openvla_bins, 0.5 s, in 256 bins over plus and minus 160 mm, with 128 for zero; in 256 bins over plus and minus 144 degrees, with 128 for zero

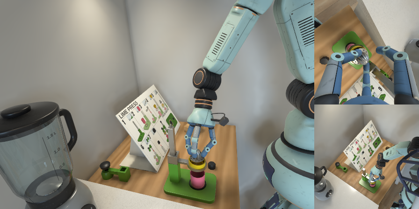R 136 162 613, -15 99 -8, -98 -16 -8, 41, tips 0 -22 146, 30 17 147, -26 14 149. Base. Camera 1402, -11 -92 -38

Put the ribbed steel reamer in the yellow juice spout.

129 133 130 129 127 129 45 128 128 128 128 128 128 128 128 128 128 128 128
